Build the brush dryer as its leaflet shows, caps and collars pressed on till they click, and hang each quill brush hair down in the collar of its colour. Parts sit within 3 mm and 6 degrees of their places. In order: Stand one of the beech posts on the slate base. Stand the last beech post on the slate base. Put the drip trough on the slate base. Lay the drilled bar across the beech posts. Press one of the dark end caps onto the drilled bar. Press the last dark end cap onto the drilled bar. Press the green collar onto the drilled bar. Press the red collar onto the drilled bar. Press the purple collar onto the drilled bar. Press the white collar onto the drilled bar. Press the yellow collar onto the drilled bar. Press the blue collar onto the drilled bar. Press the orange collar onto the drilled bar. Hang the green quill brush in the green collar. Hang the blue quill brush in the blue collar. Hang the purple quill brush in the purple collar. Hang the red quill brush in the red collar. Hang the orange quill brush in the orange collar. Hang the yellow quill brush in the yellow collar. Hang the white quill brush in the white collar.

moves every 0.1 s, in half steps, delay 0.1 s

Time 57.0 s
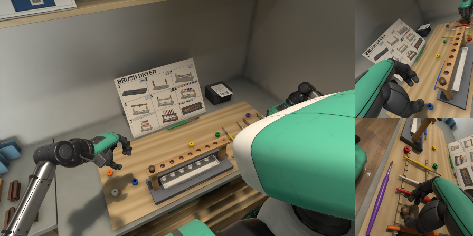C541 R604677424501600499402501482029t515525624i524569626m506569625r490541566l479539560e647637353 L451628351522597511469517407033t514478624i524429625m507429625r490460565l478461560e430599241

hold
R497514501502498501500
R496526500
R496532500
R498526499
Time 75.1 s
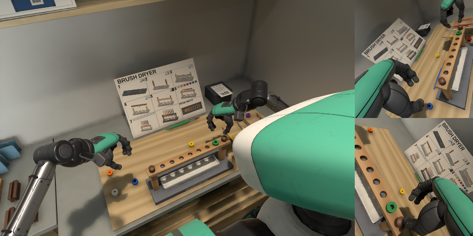C541 R532642393500600501417500556033t515523624i524570625m506571625r490540566l479539560e622641369 L451628351523597510469517407033t514478624i524429625m507429625r490460565l478461560e430599242

R500506500
R502516501498500499500
R502522501
R502518501
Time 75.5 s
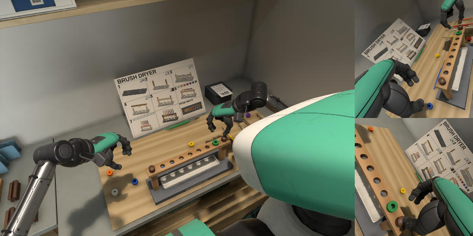C541 R533644393500600500417500556033t515523624i524570625m506571625r490540566l479539560e622641368 L451628351523597510469517407033t514478624i524429625m507429625r490460565l478461560e430599242

R500516500499502502500
R500514500
R500516500500500500500
hold
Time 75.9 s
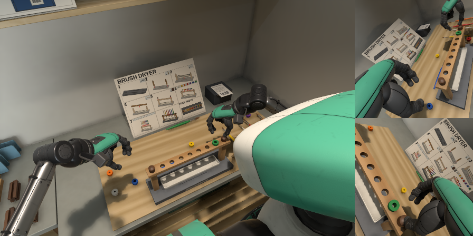C541 R533645393499600500418500557033t515523624i524570625m506571625r490540566l479539560e623642367 L452627351523597510469517407033t514478624i524429625m507429625r490460565l478461560e430599242

R499516502
hold
Rt501499501
R502502501500502500500
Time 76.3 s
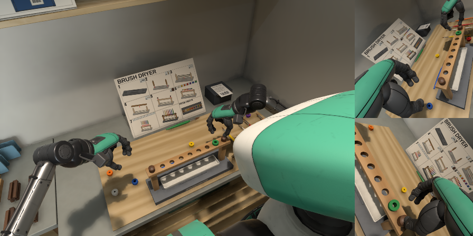C541 R533645393500600499417501556033t515523624i524570625m506571625r490540566l479539560e623642367 L452628351523597510469517407033t514478624i524429625m507429625r490460565l478461560e430599242

R502476501500504500500
R514464502501510503500
R536472499501514503500
R562506496502520501500
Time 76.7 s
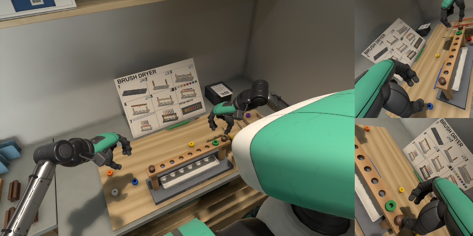C541 R534641394500600499420500560034t515522625i524570625m506571625r490540566l479539560e622641369 L451628351523597510469517407033t514478624i524429625m507429625r490460565l478461560e430600242

R580540499501528498500
R584568501500534500500
R572586502500538500500
R553600501500538500500
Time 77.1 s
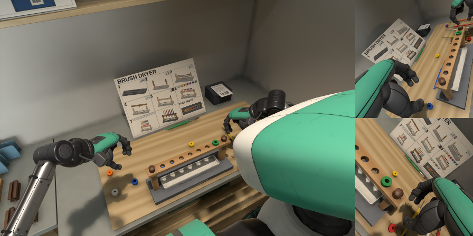C541 R550650394499600500434500575034t515522625i524570625m506571625r490540566l479539560e638640360 L452627351523597510469517407033t514478624i524429625m507429625r490460565l478461560e430599242

R533608500501536498500
R521604499499530497500
R509590500501522498500
R503562499500512500500
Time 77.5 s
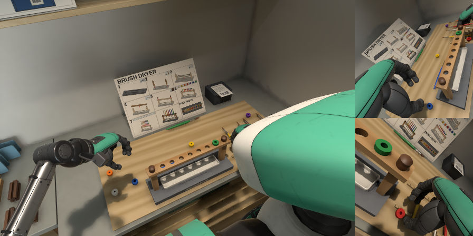C541 R557671394500600500454500589034t515522625i524570625m506571625r490540566l479539560e647642347 L451628351523597510469517407033t514478624i524429625m507429625r490460565l478461560e430599241

hold
R500506500
hold
R500500500
R500506500i500501500m500501500
R500520500501502498500
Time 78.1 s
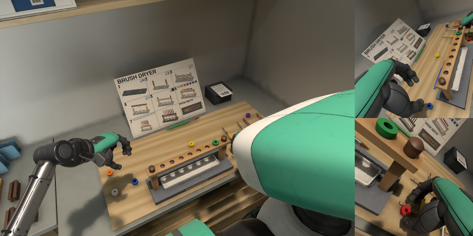C541 R557677394500600500456500590034t515522625i524570625m506571625r490540566l479539560e648645345 L451628351523597510469517407033t514478624i524429625m507429625r490460565l478461560e430599242

R499530502i500501500
R500530500
R500522500
hold
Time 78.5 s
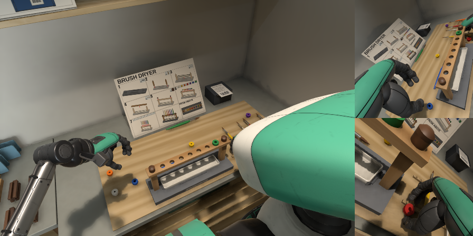C541 R557682394501600500457500590035t515522625i524571625m507572625r490540566l479539560e647646343 L451628351523597510469517407033t514478624i524429625m507429625r490460565l478461560e430599242

hold
hold
Rt500507499i500495500m500496500
hold
Ri500501500m500501500
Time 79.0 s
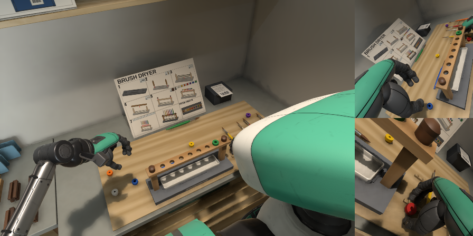C541 R557683394501600500457500590033t515523625i524571625m507572625r490540566l479539560e647646343 L451628351523597510469517407033t514478624i524429625m507429625r490460565l478461560e430599242

Rt500503500i500501500
Rt500502501
R501500498t500502500
Rt499503500
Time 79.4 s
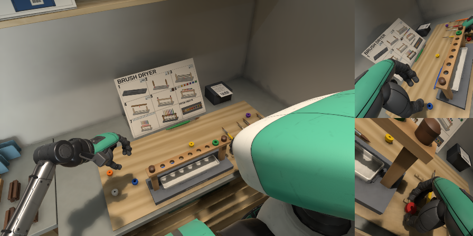C541 R557683394501600500457500590028t516529624i524572626m507572625r490540566l479539560e647646343 L451628351523597510469517407033t514478624i524429625m507429625r490460565l478461560e430599242

Rt499505500
Rt500501500
R500500500t501502499i499496499m500498500
Rt501507497i499493498m500496499r500500497l500500498
Rt501512496i499491498m499493498l501500497
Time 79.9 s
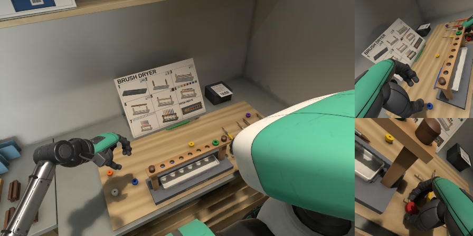C541 R557684394501600500457500590026t515531624i524571626m507572625r490540566l479539560e647646343 L451628351523597510469517407033t514478624i524429625m507429625r490460565l478461560e430599242

Rt501513496r500500497
Rm500495499r500500497l501501497
Rr500500497
Rr500500497l500500498
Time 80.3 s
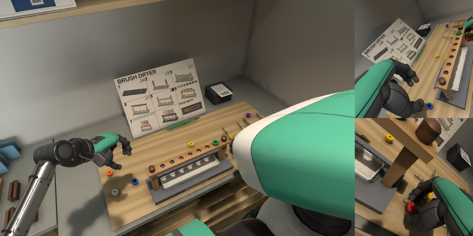C541 R557684394501600500457500590024t515532624i524570625m506571625r490540562l479540556e647646343 L451628351523597510469517407033t514478624i524429625m507429625r490460565l478461560e430599242

Rr500500497l500500498
Rl500500498
Rr500501497l500501498
Rl500501498
hold
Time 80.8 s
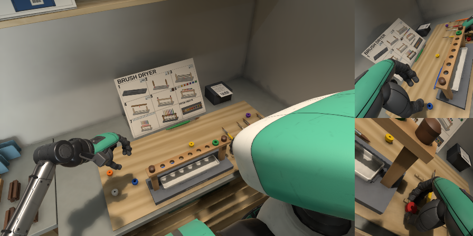C541 R557684394501600500457500590024t515532624i524570625m507571625r490541558l479540553e647646343 L451628351523597510469517407033t514478624i524429625m507429625r490460565l478461560e430599242

Rr499501499l500501499
hold
Rr500501499
Rr500502499
hold
hold
hold
Rm499495498
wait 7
Rm500495499
hold
hold
hold
Rt501512496
hold
hold
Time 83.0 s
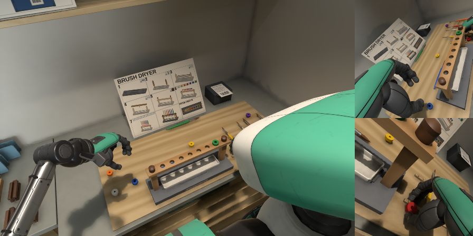C541 R557684394501600500457500590024t515532624i524570625m506571625r490543556l478542551e647646343 L451628351523597510469517407033t514478624i524429625m507429625r490460565l478461560e430599242

hold
Rt501511497
hold
hold
Rm500495498
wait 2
R500490500500498500500
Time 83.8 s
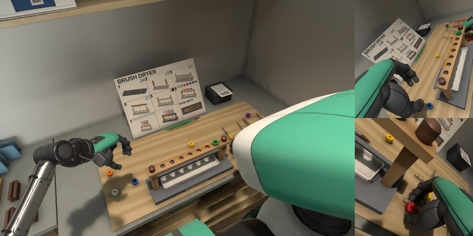C541 R557684394501600500457500590024t515532624i524570625m506571624r490543556l478542551e647646343 L451628351523597510469517407033t514478624i524429625m507429625r490460565l478461560e430599242

R500474500
R500446500499492502500
R497418501498482504500t501510497i500496499m500497500
R494400499497472505500t500503499i500499500
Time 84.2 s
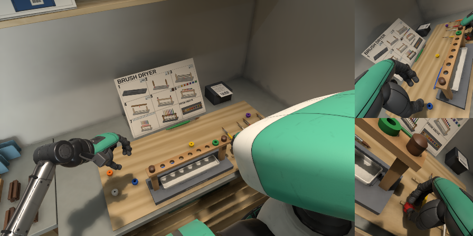C541 R557676394500600500454500589009t516541621i523563624m506566623r490543556l478542551e648645344 L451628351523597510469517407033t514478624i524429625m507429625r490460565l478461560e430599242

R489394495497468507500t500501500i500499500r500500501
R479394492495466506500t499490504i501503502m500502502r500497510l501498508
R470398488495464506500t499494504i501500502m500498502r500497510
R458408486492462507500i501498501l500498507
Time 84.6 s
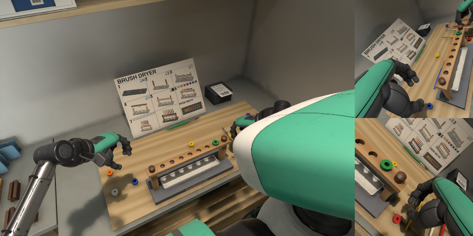C541 R553655393496600497435500576012t516539623i524564625m506566625r490541561l479540555e648638351 L452627351522597510469517407033t514478624i524429625m507429625r490460565l478461560e430599242

R446420483492462507500t500503501i500495500m500495500
R434436479493462505500t500505500i500494500m500495500
R424452474493462505500t500506500i500495500m500495500
R415468470493464505500i500494500m500495500
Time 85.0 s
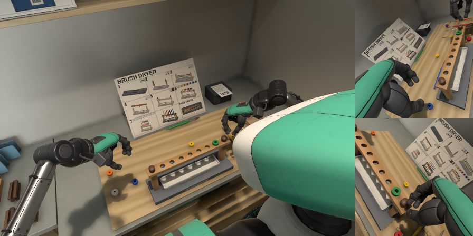C541 R542640388494599490417500556005t515540625i524559626m506561625r490540566l478539560e636638363 L451628351522597510469517407033t514478624i524429625m507429625r490460565l478461560e430599242

R409484467493464505500i500494500m500495500
R405496467491464505500i500494500m500495500
R401506466491464505500m500495500
R401516466491466505500t500502499i499497499m500499499
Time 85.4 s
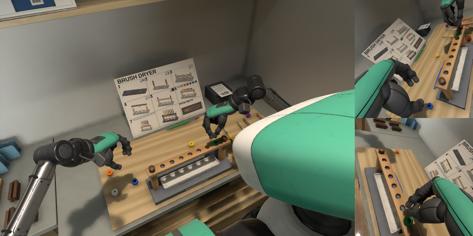C541 R523637381495598483405501532000t515543625i524553626m506554626r490540566l478539560e618639371 L451628351522597510469517407033t514478624i524429625m507429625r490460565l478461560e430599242

R405530467494468504500t500507497i498495498m500497498r500500499l501500499
R424542474495474502500t501512495i498494497m500496497r500500497l501500497
R452552484496480503500t502515494i498492497m500494497
R478544494496488503500r500500497l501500497
